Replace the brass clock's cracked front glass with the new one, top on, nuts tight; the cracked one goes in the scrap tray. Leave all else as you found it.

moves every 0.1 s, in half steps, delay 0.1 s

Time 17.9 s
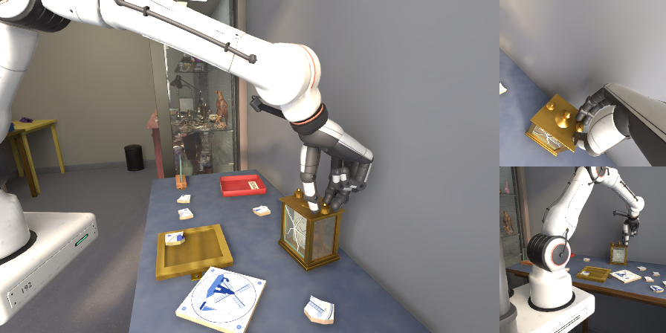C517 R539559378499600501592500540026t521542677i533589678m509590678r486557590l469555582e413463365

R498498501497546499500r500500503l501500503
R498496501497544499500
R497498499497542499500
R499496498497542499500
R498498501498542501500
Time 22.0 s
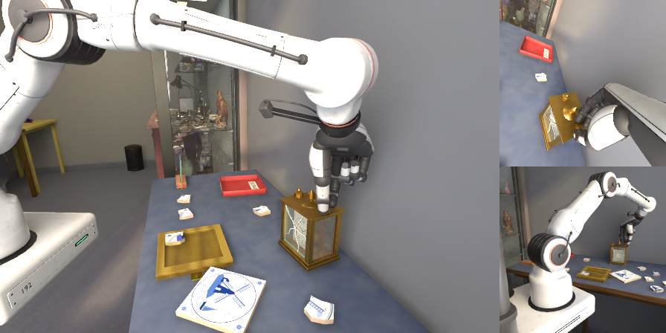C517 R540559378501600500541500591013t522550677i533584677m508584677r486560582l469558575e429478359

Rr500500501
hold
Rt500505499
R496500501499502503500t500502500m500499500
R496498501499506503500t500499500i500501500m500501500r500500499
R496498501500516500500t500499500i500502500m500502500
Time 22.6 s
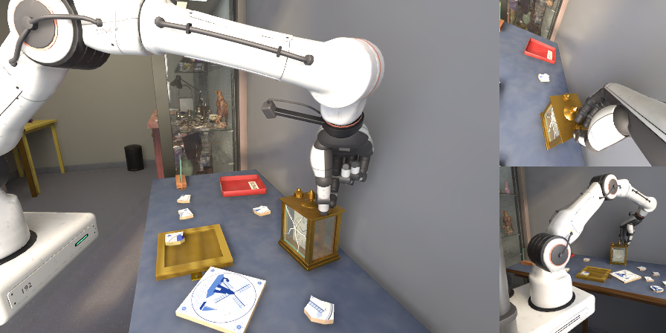C517 R540559378500600500540500592014t521549677i533584678m508584677r486559584l469558576e430479359

R496498501500526500500t500498499i500503500m500503500
R496498499500540500500t500498499i500503500m500503500
R497498499498552501500t501497500i500503500m500503500
R497496499497562499500t501496500r500500501l500500501
R496496501499566498500i500502500m500502500r500498504l501498503
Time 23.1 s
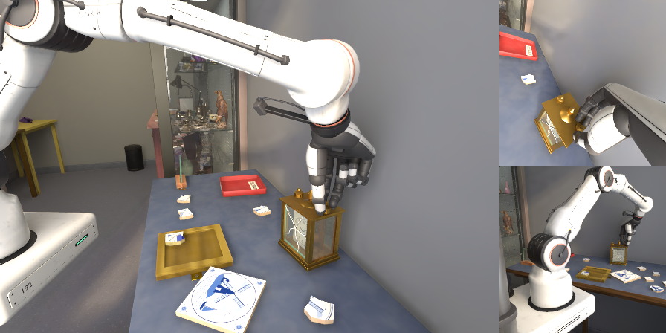C517 R540559378499600500569500572022t521545676i533588678m508588677r486559584l469558576e420469362

R496496501499562498500t500499500r500498507l501498505
R497498499497556499500r500499507l501499505
R497498499496552499500m500501500r500500506l501499505
R498498501496546499500m500501501r500500503l500500503
R498496501497542499500r500499502l500500502
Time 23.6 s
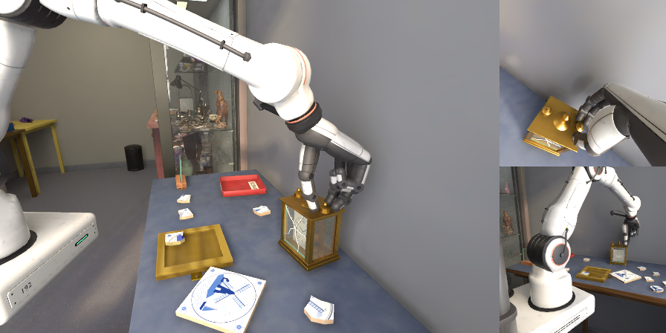C517 R540559378499600501595501530025t522543677i533589678m508589677r486558592l470556582e412462366

R498498501497540499500
R497496499497542499500
R498498501497542499500
R500498500496542499500
R500498500496546499500
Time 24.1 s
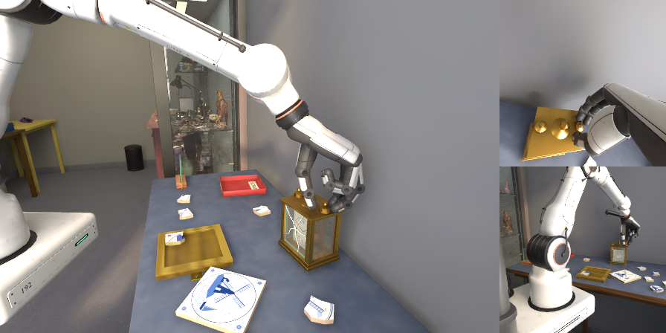C517 R540559379500600502600501490026t522543677i533589678m508590678r486557594l469556584e409460371

R500498500497548499500
R499498498497540499500
R499498498496528499500
R499498498497514499500
R499498498498506501500
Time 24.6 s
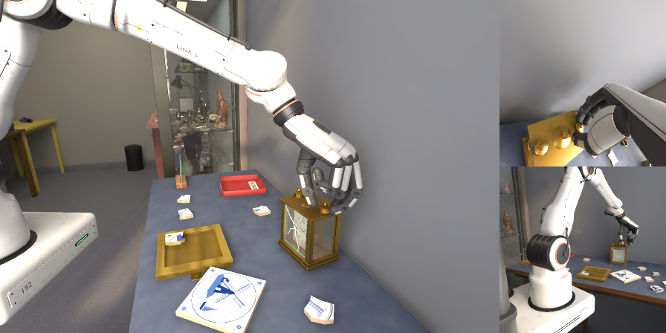C517 R540559379500600501589500454026t522543677i533589678m508590678r486557594l469556584e411462375

hold
hold
R497498499500498500500t500503500i501498501m500496500
Rt500505500i501497501m500495500
R497498499500498500500i500496500m500495500
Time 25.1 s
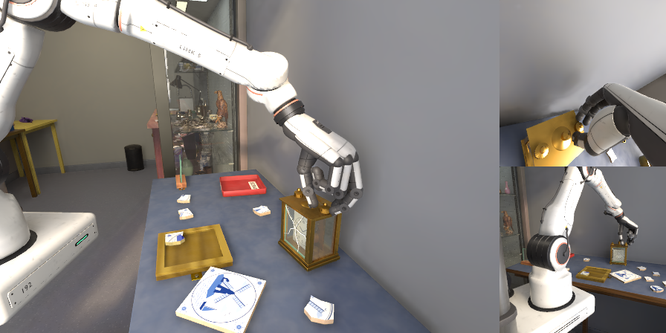C517 R540559379500600500588500453023t522544677i534589678m508588678r486557594l469556584e411462375

Rt499504500i500494500m501495500
R497498499500498500500t499504500i500494500m501500500
R497498499500496500500t500501500i500499500
R497500499500486500500t500503499i499499499m500497499
R497500499500474500500t501506498i499497498m499494498r500500496l501500497
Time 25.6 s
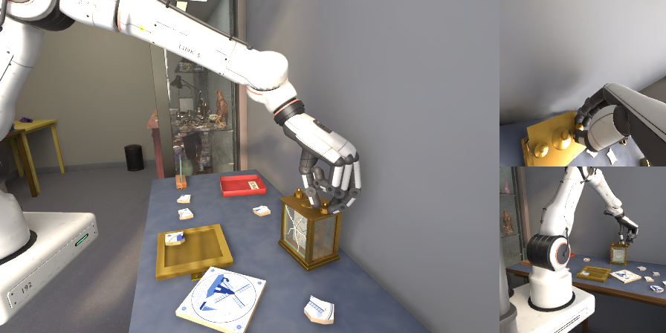C517 R540559379500600500589500455016t522548677i534584679m509586678r486557594l469556584e411462375

R497498499502462499500t501507498l501501496
R497498499502454499500t500508498i499496499r500500496
R497498499502454499500t500508498i499495499m500495498r500500496l501501496
R497498499502456499500t500509497r500500496
R497498499502458499500i499495498r500501496l501501497
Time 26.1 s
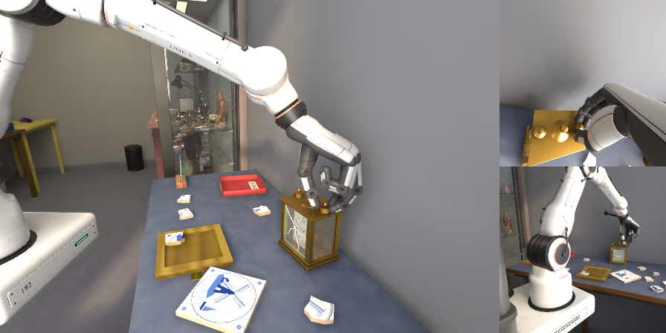C517 R540559379499600499599500488014t522549676i534584678m509584678r486557589l470557580e409460371

R497498499502458499500r500501496l500501497
R497498499504456499500r500501496l500501497
R497498499504458501500
R497498499503454501500r499501497l500501497
R498498501502448499500
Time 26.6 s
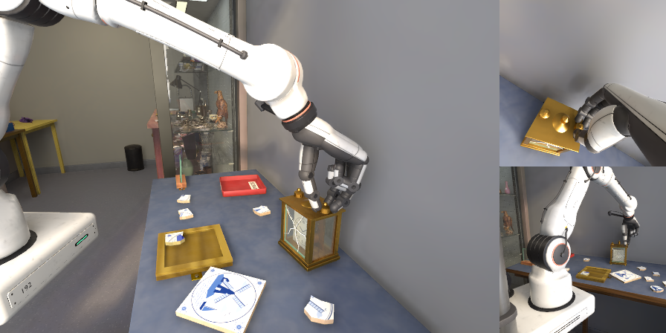C517 R540559378500600499596501528013t522550676i534584678m509584678r486558583l470558575e412462367

R498498501504446499500
R498498501504440501500t499508498r500502499
R498498501503436501500
R498498501503440501500
R497498499503450501500t501509497i500497499r499502499
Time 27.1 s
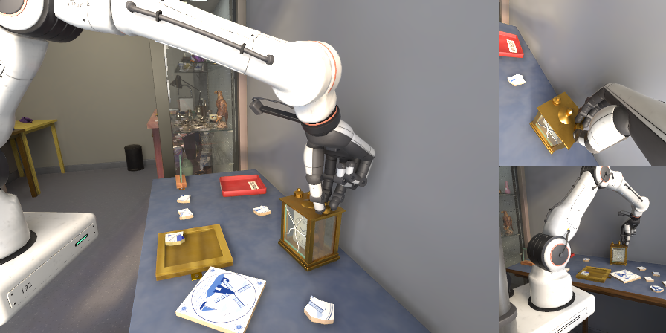C517 R540559378500600499568501574013t521549676i533583677m509584678r486559580l469559573e421470362

R497498499503460501500
R498498501503470501500
R498498501501484502500
R498498501501496502500
hold
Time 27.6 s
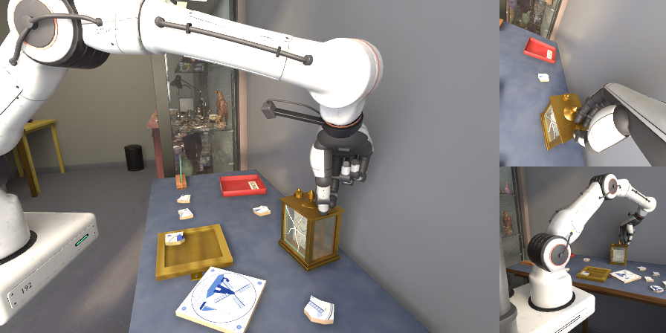C517 R540559378500600500539500592013t522549676i534582677m509583678r485561580l469559573e430479359

Rt500509498i499498500
Rt500507499i499499500m500497499
R496498501500502500500t500502500i500499500m500499500
R498498501500504500500t500500499i500500499m500501500
R498496501500514500500t500499500i500501500m500501500
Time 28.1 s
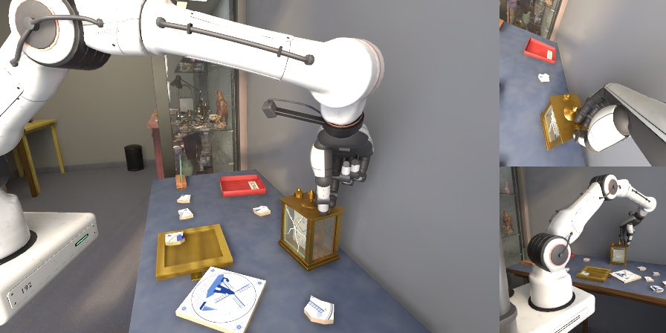C517 R540559378500600500540500592014t522548677i534583678m509584678r485561580l469559573e430480359

R496496501500528500500t500499500i500502500m500502500
R496496499500540500500t500498500i500503500m500503500
R497498499500552500500t501497500i500504500m500504500
R498498501499562498500
R498496501497564497500t500499500i500503500m500503500r500499502l500499502
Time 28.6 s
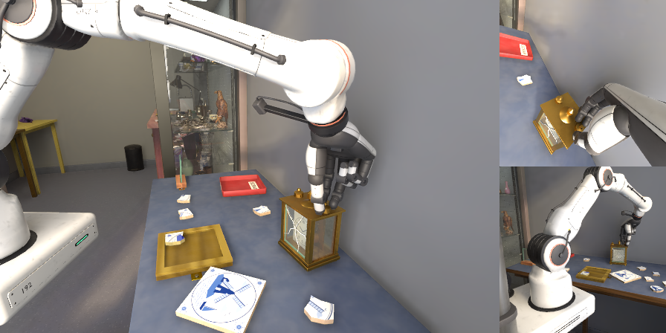C517 R540559379499600501574500567023t522544677i533587677m509588678r485561580l469559573e420469362

R497496499497560497500r501499505l499499505
R497498499497558499500t499500500i500502501r501495507l501496506
R497498499497552499500r501498509l501498507
R498496501497546499500t500499500r499500506l501500504
R498496501497544499500r499501505l500501504
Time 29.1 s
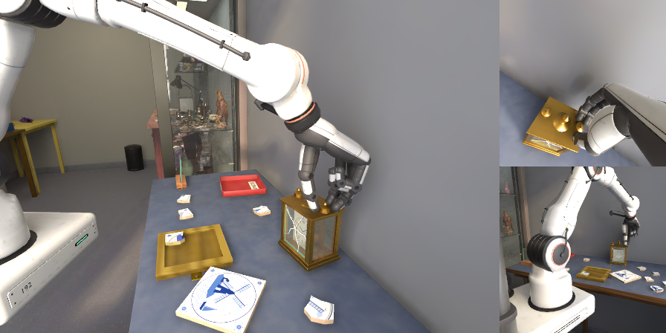C517 R540559378499600501597501526025t521544677i534590678m509590678r487557589l469556580e412462366

R498498501497542499500
R500498500497542499500r500500502
R500496500497542499500r500499502l501499501
R498498501496542499500l501499501
R497498499496546499500l501499501
